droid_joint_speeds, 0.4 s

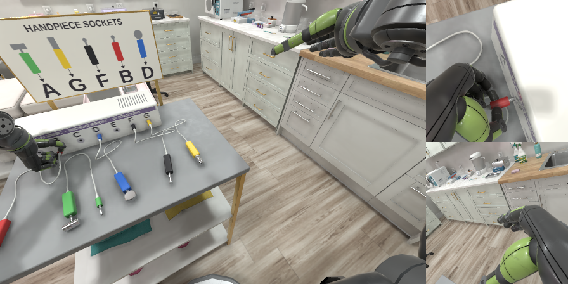R joints 130 67 -83 133 -119 98 -41, 441 -275 1217, 81 32 -50, 42 -91 9, 96, tips 15 -12 123, 21 106 124, 4 106 125, -13 107 122, -28 104 102. L joints 59 52 -41 81 58 -91 138, 596 386 887, 57 -47 -68, 21 -71 67, 1, tips 16 -35 106, 18 -57 108, 6 -45 63, -10 -43 56, -22 -42 51. Torso joints 333. Base. Camera 98 -20 1306, 71 -17 -69, -23 -97 0

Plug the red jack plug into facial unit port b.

[0.00, 0.00, 0.00, 0.00, 0.00, 0.00, 0.00, 0.00, 0.000, 0.000, 0.000, 0.000, 0.000, 0.000, 0.000, 0.000, 0.000, 0.000, 0.000, 0.000, 0.000, 0.000, 0.000, 0.07, -0.08, -0.02, -0.17, -0.04, 0.02, -0.08, 1.00, 0.000, 0.000, 0.000, 0.000, 0.000, 0.000, 0.000, 0.000, 0.000, 0.000, 0.000, 0.000, 0.000, 0.000, 0.000, 0.000, -0.001, 0.000, 0.001]
